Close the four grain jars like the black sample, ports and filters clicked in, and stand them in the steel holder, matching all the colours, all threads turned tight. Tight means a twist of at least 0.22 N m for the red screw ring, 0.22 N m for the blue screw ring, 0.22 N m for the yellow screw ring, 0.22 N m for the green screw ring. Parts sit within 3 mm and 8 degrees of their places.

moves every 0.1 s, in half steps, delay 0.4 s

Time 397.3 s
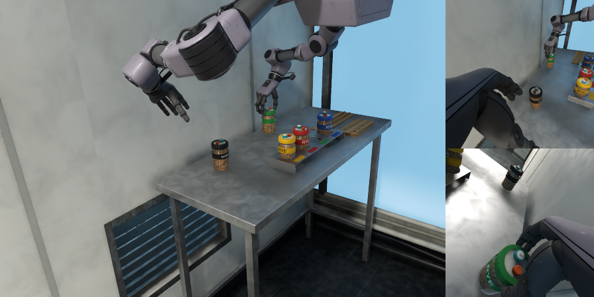C523 R543640693500600500422500437067t515506624i524588625m505587625r489540566l473537559e592558646 L465589540549587510517502401086t515504624i525403626m505403626r485402622l462405607e492529448

R500500500t501510500i500496500m500495499
R500500500t502525497i499489499m500487498r500500497l500501498
Rt503540491i499482498m500481496l500500497
Rt503541490i499480498m500481496r500500497
Rt503542489i498479497m500479495r500500497l500500498
Rt504541489i498478497l500500498
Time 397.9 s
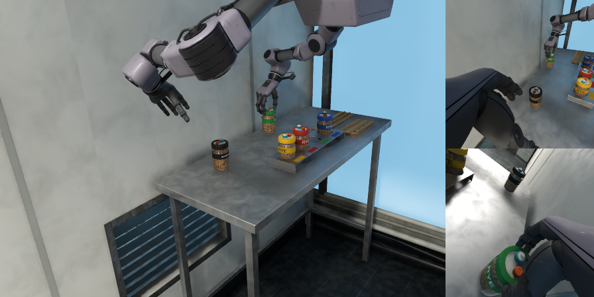C523 R543640693500600500423500437060t515509624i524584626m505584625r489540566l473537559e592558646 L465589540549587510517502401086t515504624i525403626m505403626r485402622l462405607e492529448

Rm500478495r500500497l500500498
R501504499r500501497l500500498
R503510494
R504516493r500501497l500501498
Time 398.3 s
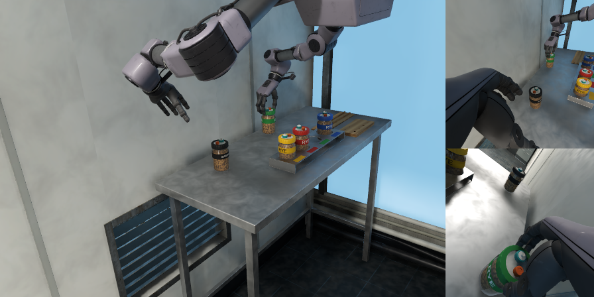C523 R543640693500600500423500437057t514511624i524583626m505584625r489540562l473538556e592558646 L465589540549587510517502401086t515504624i525403626m505403626r485402622l462405607e492529448

R507520490
R507520490499520499500
R507520490499546499500m500479495r500501499l500501499
R507520490499572499500
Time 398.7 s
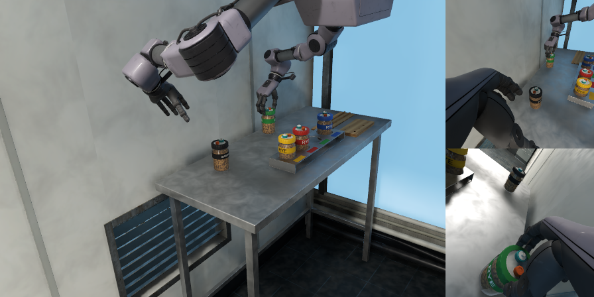C523 R543640693500600501423500437057t514511624i524584625m505584625r488541558l473538553e592558646 L465589540549587510517502401086t515504624i525403626m505403626r485402622l462405607e492529448

R507520490499588499500
R507520490499596499500i498479497l500501499
R507520490500598500500
R507520490500598500500
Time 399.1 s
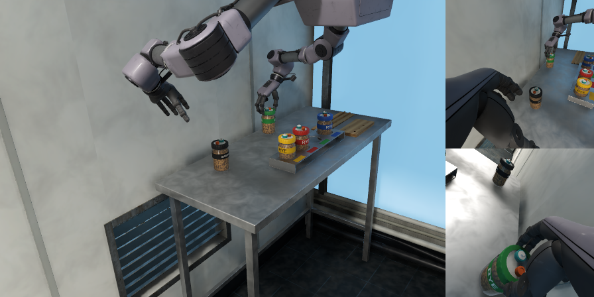C523 R543640693500600500408500461057t514511624i524583625m505584625r488542556l472539552e602565639 L465589540549587510517502401086t515504624i525403626m505403626r485402622l462405607e492529449

R507520490499598499500
R507520490499590499500
R507520490499576499500
R506518492499552499500
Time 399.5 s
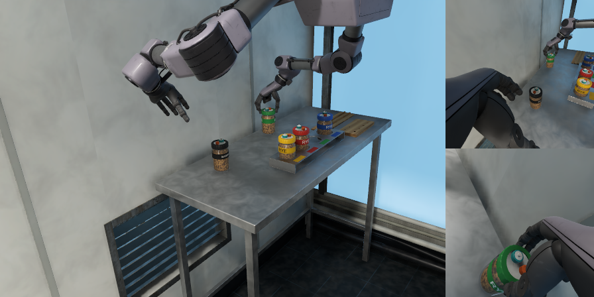C523 R543640692499600500404499528057t514512624i524584625m505584625r488542556l472540551e612574623 L465589540549587510517502401086t515504624i525403626m505403626r485402622l462405607e492529448

hold
R506518492500506497500
hold
R506518492499502499500
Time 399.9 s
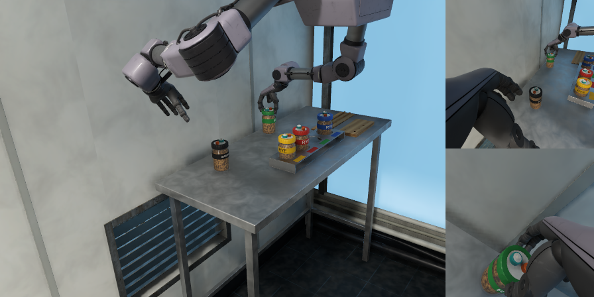C523 R543640692499600500432499573057t512511624i524583625m505584625r488542556l472540551e609577612 L465589540549587510517502401086t515504624i525403626m505403626r485402622l462405607e492529449

hold
hold
R503510494
R500500500
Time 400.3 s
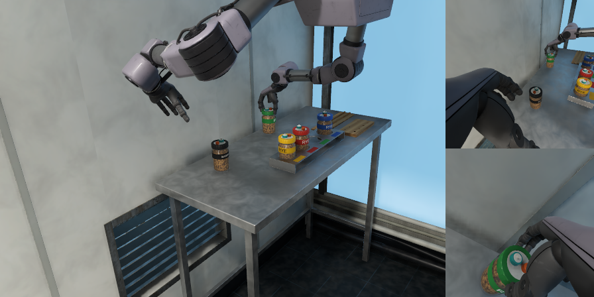C523 R543640692500600501434499575057t512511624i524583625m505584625r488542556l472540551e609577611 L465589540549587510517502401086t515504624i525403626m505403626r485402622l462405607e492529448

R497488491499498499500
R494476476501492499500
R489466450509476497500 L508504509501498499500
R484458425516456496500 L520508525506494497500
R482460410520442498500 L538520544514490495500
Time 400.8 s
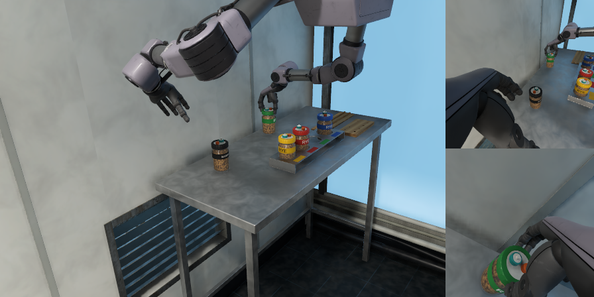C523 R543640692500600500433500574057t513511624i524583625m505584625r488542556l472540551e608578611 L465589540549587510517502401086t515504624i525403626m505403626r485402622l462405607e492529448

R482464407523436501500 L550532560522484491500
R484468410523432504500 L561544574527476488500
R486470412521432505500t504541489r500501500 L568550581533472485500
R487470416521432508500 L572554583539468486500
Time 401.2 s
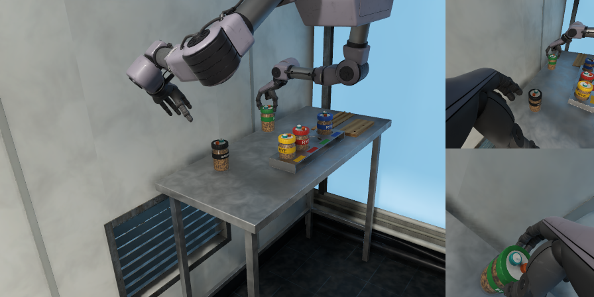C523 R540632678501599510415495553057t513511624i524583625m505584625r488542556l472540551e612579599 L469591545550585516521506402086t515504624i525403626m505403626r485402622l462405607e496536449

R486472417519432512500 L574554584541466489500
R487474419518430513500 L577556584541466489500
R488474420517432515500 L574554584543468490500
R488474420515430519500 L574554587544468491500
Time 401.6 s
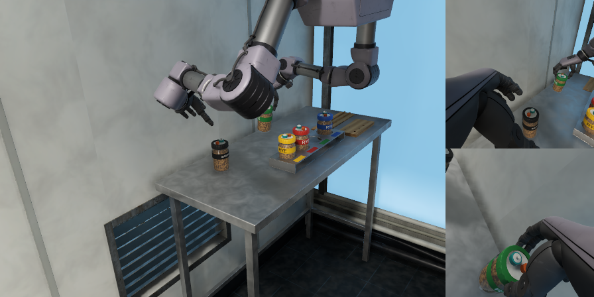C523 R536626660490596525401488506057t513511624i524583625m505584625r488543556l472540551e616579587 L482600562552573544540525412086t515504624i525403626m505403626r485402622l462405607e517558458

R488476420511432520500 L572552586540468493500
R487472419509430522500 L571552590537470496500
R484470416508430523500 L566550591534474498500
R484472416504436521500t503541489 L554542584524482499500
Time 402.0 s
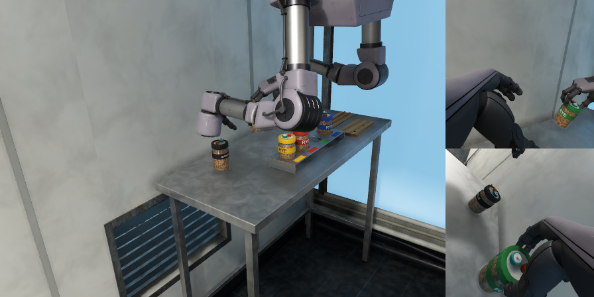C523 R533621643467591527412481457057t513511624i524583625m505584625r488543556l472540551e622578582 L498611581543550575561545435086t515504624i525403626m505403626r485402622l462405607e546572475

R483474420501442521500 L543534575514490500500
R485478434499454517500 L528524559
R490482454500468511500 L516516543
R494488473497482506500 L506510524500502500500
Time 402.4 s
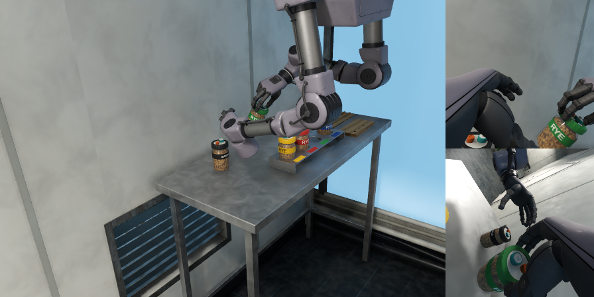C523 R530615625446583511445475421057t513511624i524583625m505584625r488543556l472540551e622578582 L511620600528529592573556460086t515504624i525403626m505403626r485402622l462405607e558577496

R496494487497492503500 L504506510
R499498496 L500502503500500500500
L500500500
hold
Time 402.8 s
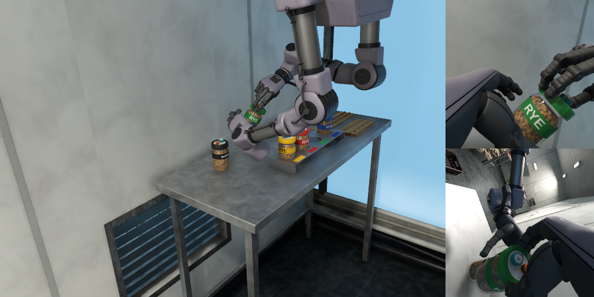C523 R527611614438578497468471410057t512511624i524583625m505584626r488543556l472540551e617578581 L516624610526526593573557463086t515504624i525403626m505403626r485402622l462405607e558578506

hold
hold
hold
L501500501500500492500
